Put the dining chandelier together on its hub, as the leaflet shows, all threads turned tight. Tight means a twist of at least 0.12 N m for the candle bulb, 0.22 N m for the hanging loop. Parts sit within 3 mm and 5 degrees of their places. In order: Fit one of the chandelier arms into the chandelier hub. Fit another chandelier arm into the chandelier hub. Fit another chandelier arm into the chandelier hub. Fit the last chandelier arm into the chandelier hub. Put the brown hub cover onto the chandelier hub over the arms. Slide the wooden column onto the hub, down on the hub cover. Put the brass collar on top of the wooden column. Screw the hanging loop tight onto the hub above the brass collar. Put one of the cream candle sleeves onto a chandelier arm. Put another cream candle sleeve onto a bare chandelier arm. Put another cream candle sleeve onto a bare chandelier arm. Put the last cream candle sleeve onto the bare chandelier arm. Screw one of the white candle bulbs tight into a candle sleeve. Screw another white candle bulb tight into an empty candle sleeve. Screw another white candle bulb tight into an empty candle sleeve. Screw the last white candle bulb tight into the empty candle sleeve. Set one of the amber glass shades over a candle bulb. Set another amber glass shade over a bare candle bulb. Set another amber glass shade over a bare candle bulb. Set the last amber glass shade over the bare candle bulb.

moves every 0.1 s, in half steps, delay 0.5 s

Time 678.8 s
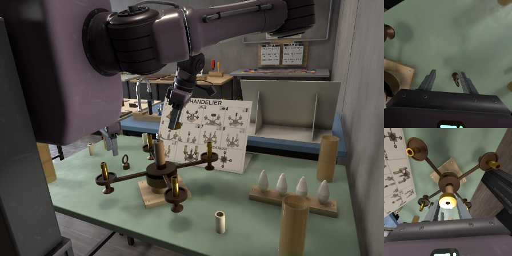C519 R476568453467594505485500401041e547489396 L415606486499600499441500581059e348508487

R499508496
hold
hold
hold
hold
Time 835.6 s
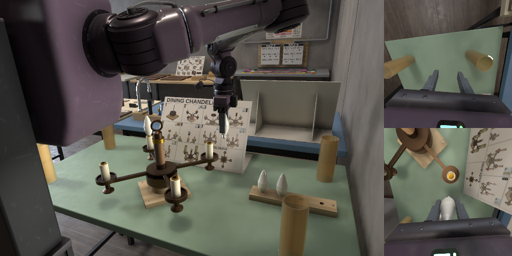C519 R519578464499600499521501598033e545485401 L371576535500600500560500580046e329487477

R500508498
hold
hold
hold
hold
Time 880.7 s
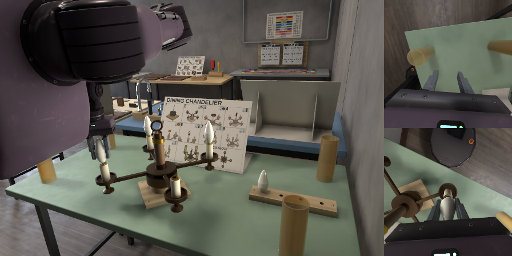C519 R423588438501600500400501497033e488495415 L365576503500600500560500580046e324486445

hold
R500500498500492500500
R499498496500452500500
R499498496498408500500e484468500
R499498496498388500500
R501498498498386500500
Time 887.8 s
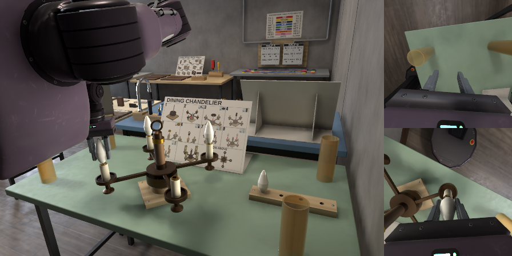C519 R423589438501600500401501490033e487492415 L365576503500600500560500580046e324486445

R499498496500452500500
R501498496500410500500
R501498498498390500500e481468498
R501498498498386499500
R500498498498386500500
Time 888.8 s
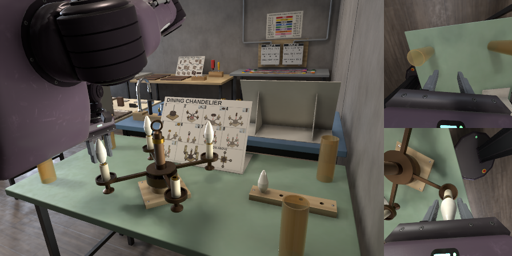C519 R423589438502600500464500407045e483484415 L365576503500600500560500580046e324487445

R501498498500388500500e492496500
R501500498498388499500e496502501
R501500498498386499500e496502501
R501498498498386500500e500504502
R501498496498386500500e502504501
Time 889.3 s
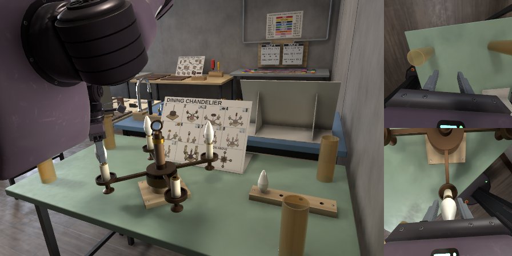C519 R423589438502600500557499418045e477475413 L365576503500600500560500580046e324486445

R501500496498386500500e498502500
R501498498498386500500e498502500
R501498498498388500500e496498499
R501498498498386500500e494498499
R501498498498386500500e498502500
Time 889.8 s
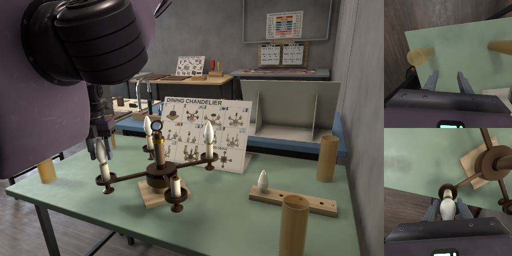C519 R423589438502600501599498510045e478475413 L365576503500600500560500580046e324486445

R501498498498386500500e499504502
R501500496498394500500e494502501
R501500498500434500500
hold
hold
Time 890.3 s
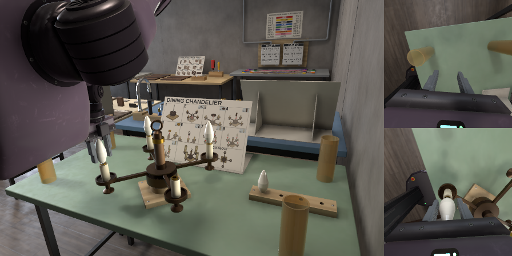C519 R423589438502600500538499593045e477474413 L365576503500600500560500580046e324487445

R501498496500500500500
R501498496500500500480
hold
hold
hold
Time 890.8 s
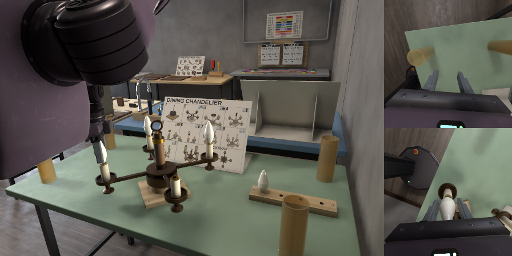C519 R423589438501600500488500599045e477474412 L365576503500600500560500580046e324486445

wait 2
R501498498500508500500
R501498498502548500500
R501500498502590500500
R501500498502610501500
R501500498502612501500
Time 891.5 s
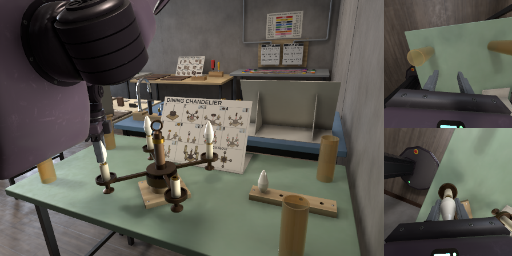C519 R423589438502600500488500599033e477473412 L365576503500600500560500580046e324486445

R502500500502612501500
R502500500504614499500
R501500498502614500500
R503500497502614500500
R503500497504614499500e507524502
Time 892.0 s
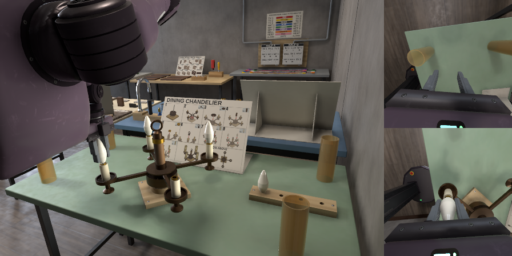C519 R423589438502600500561499579033e482481414 L365576503500600500560500580046e324486445

R503500497504614499500e496506501
R504500499504612499500e496498501
R504500499502612500500e496500501
R504500499502614500500e496498501
R504500499504614499500e496500501
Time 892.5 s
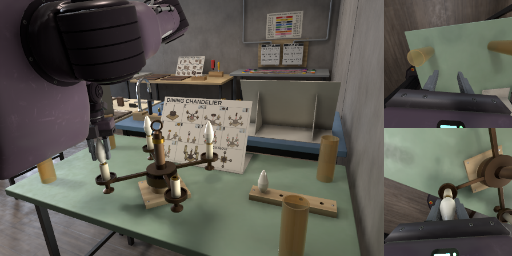C519 R423589438502600500596498473033e486491415 L365576503500600500560500580046e324486445

R504500499504614499500e496498501
R503500497502614500500e494502501
R503500497502614500500e496500501
R503500497502614500500e496500501
R503500497502612500500e496502501
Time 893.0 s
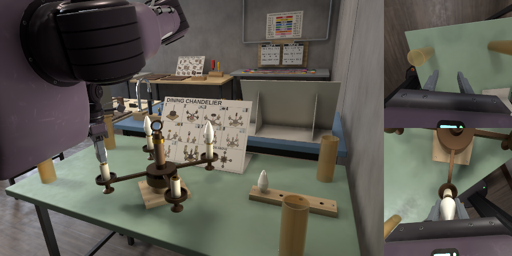C519 R423589438502600500533499406033e486491415 L365576503500600500560500580046e324486445

R503500497502614500500e496502501
R503500497502614500500e496504501
R503500497502606500500
R503500497502566500500
hold
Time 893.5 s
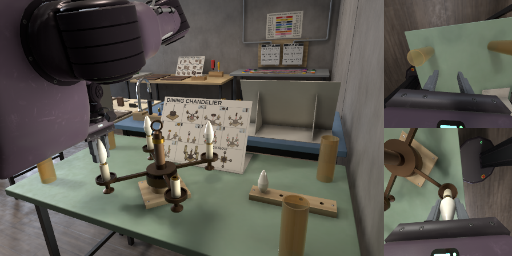C519 R423590438502600500425501434033e486491415 L365576503500600500560500580046e324486445

hold
hold
R503500497500500500512
hold
hold
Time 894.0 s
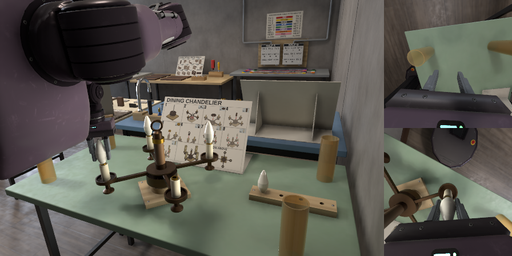C519 R423590438501600500401502490033e487494415 L365576503500600500560500580046e324486445

hold
hold
hold
R499498496500474500500
R499498496498428500500e484474500
R500498498498398499500
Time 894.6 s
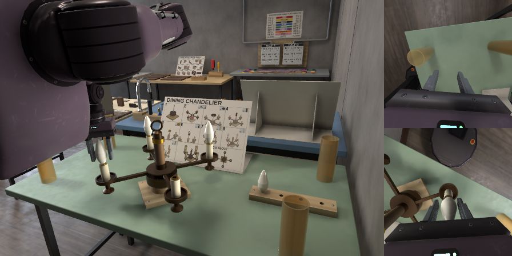C519 R424590438502600500401502490045e487494415 L365576503500600500560500580046e324486445

R501498498498390499500
R501498498498388500500e483466498
R501498496498388500500
R501498498498388500500
R501500498498388500500e476466494
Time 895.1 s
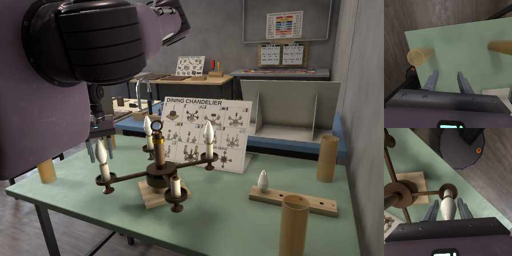C519 R423590438502600500415502447045e485489415 L365576503500600500560500580046e324487445

R501498498498388500500
R501498498498388500500
R501498498498388500500e487486497
R501498498500388500500e496500501
R501500498498388500500e500506502
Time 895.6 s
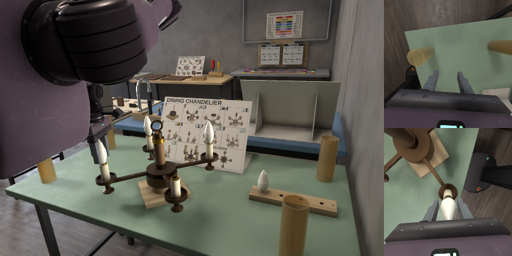C519 R423590438502600500505500400045e480480414 L365576503500600500560500580046e324487445

R501500498498388500500e496502501
R501498498498388500500e498502500
R501498496500388498500e498500500
R501498496498388500500e496500501
R501498498498388500500e500504502
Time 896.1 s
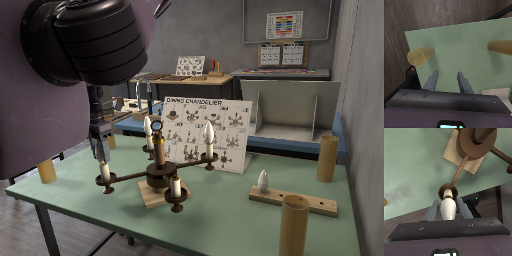C519 R423590438502600500590498456045e477476413 L365576503500600500560500580046e324487445

R501500498498388500500e502506501
R501500498498388500500e498502500
R501498498498388500500e498502500
R501498496498388500500e496500501
R501498496500414500500e499506502
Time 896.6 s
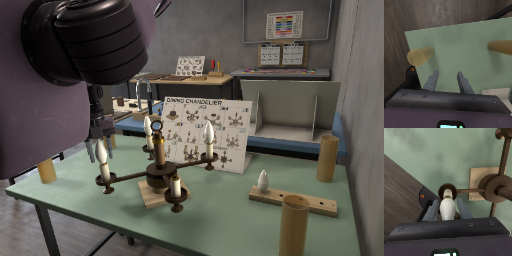C519 R423590438502600501583498556045e478475413 L365576503500600500560500580046e324486445

R501498498500458500500
hold
hold
hold
R501500498500500500480
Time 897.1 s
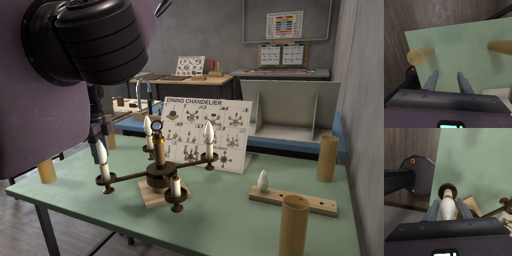C519 R423590438501600501499499600045e478475413 L365576503500600500560500580046e324486445

hold
hold
R499498496
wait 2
R501498498502524500500
R501498498502566500500
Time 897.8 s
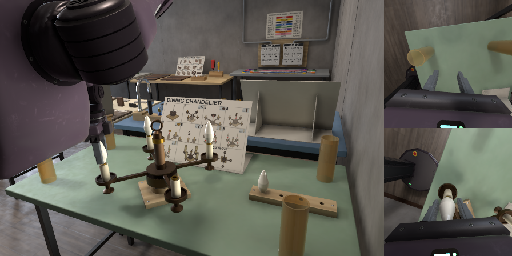C519 R423590438501600500494500600035e478475413 L365576503500600500560500580046e324486445

R501498498502596501500
R501498498502606501500
R501498498502606500500
R501498498502606500500
R501498498504606499500
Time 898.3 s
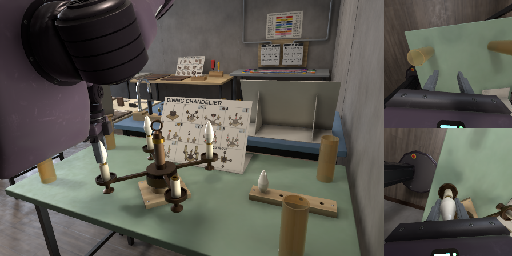C519 R423590438502600500517499599033e479478414 L365576503500600500560500580046e324486445

R501500498504606499500
R501500498502606500500e505528503
R501498498502606500500e496504501
R503498497504606499500
R503498497504606499500e496502501
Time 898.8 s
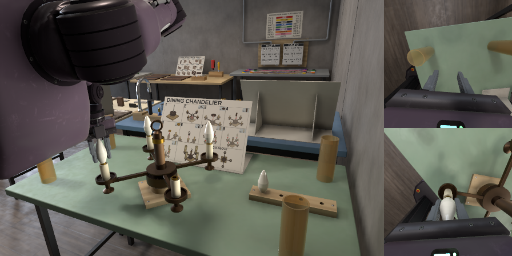C519 R423590438502600500595498530033e485488415 L365576503500600500560500580046e324486445

R503500497502606500500e494500501
R503500497502606500500e496498501
R503500497502606500500e496500501
R504500499502606500500e496500501
R504500499502606500500e496502501
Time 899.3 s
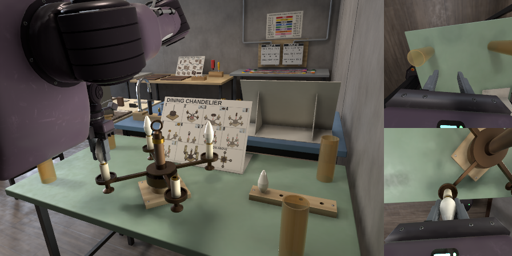C519 R423590438502600500577499436033e486491415 L365576503500600500560500580046e324487445

R503500497502606500500e496502501
R503500497502606500500e496500501
R503500497502606500500e496500501
R503498497502598500500e496506501
R503498495502582500500e496500501
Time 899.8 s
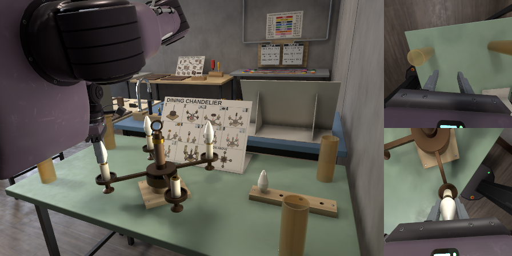C519 R423590438502600500497500400033e486491415 L365576503500600500560500580046e324486445

R501500496500564500500e496500501
R499500496500544500500
R499500496500528500500
R500498498
hold
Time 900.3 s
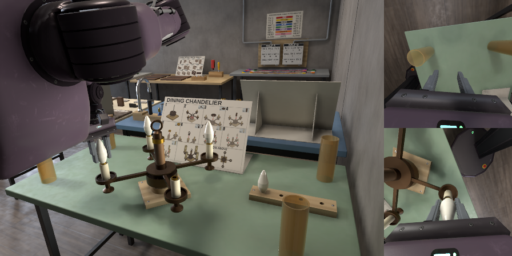C519 R423590438502600500420502440034e486491415 L365576503500600500560500580046e324486445

hold
hold
hold
hold
hold
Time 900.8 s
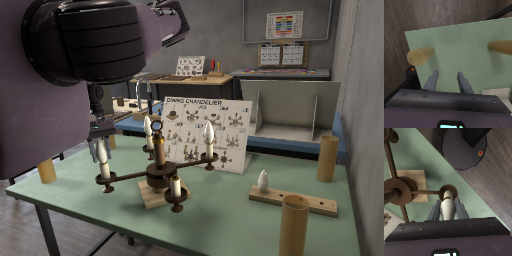C519 R423590438502600499409502459033e486492415 L365576503500600500560500580046e324486445

R499500496
hold
hold
hold
R500498498500502502520
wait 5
R503496495
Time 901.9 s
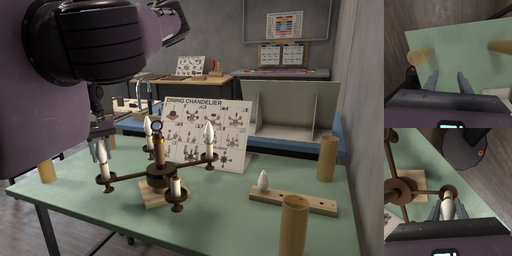C519 R423590438502600500409502459033e486492415 L365576503500600500560500580046e324486445

R503488495500498500500
R501474498500494500500
R501460498502490500500e495462495
R501444498502482500500e491438490
R501426498500470500500e494432485
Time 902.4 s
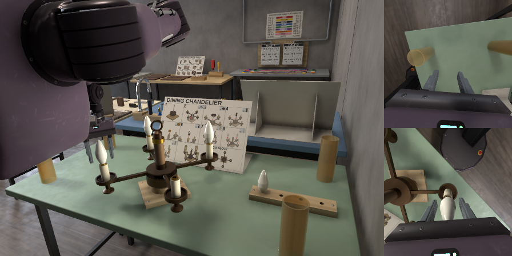C519 R423590438502600500409501460053e486492415 L365576503500600500560500580046e324486445

R501412498500460500500e500434482
R501402498500448500500e497420472
R516400498500440500500e503410460
R536406497498436500500e522422454
R563432495498436500500e544446454
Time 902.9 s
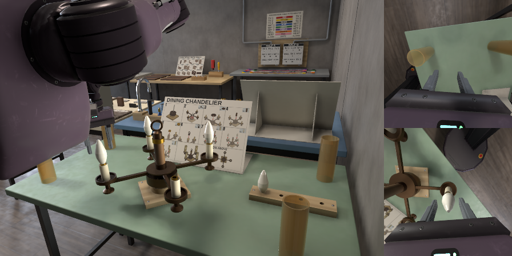C519 R423577438502600500416502446053e486480413 L365576503500600500560500580046e324487445

R588468497500434500500e559468455
R602498497500434500500e564486459
R602520497498434500500e566504467
R600530498500434500500
R600534498500434500500
